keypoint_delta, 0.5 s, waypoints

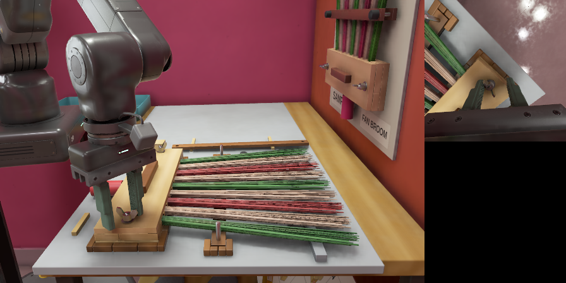R -146 278 463, 0 100 0, -67 -1 -74, 40. Base. Camera 349, -1 34 94, 100 4 0

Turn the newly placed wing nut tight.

R477501479496500499507500502 B500500500
